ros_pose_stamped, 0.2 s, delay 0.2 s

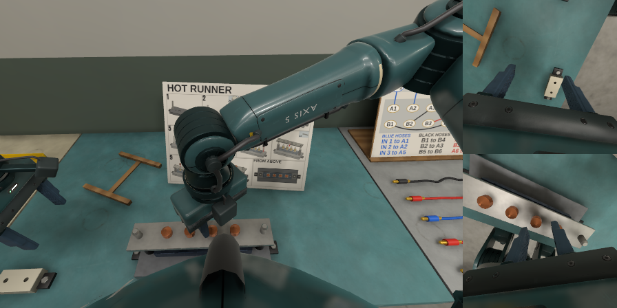R 279 24 148, 0 0 -100, 60 -80 0, 38. L 294 355 145, 0 0 -100, -100 -1 0, 80. Base. Camera 110 -2 504, 70 -2 -71, -3 -100 0
right_pose: {position: {x: 0.2787, y: 0.0238, z: 0.1477}, orientation: {x: -0.949, y: -0.317, z: 0.001, w: 0.000}}
right_gripper: {position: 0.0381}
left_pose: {position: {x: 0.2944, y: 0.3553, z: 0.1454}, orientation: {x: 0.711, y: -0.703, z: -0.002, w: 0.001}}
left_gripper: {position: 0.0800}
base: {forward: 0.0000, left: 0.0000, turn_left: 0.000}

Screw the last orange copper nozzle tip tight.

right_pose: {position: {x: 0.2854, y: -0.0635, z: 0.1597}, orientation: {x: -0.949, y: -0.317, z: 0.001, w: 0.000}}
right_gripper: {position: 0.0796}
left_pose: {position: {x: 0.2945, y: 0.3549, z: 0.1451}, orientation: {x: 0.711, y: -0.703, z: -0.002, w: 0.001}}
base: {forward: -0.0002, left: 0.0000, turn_left: 0.000}
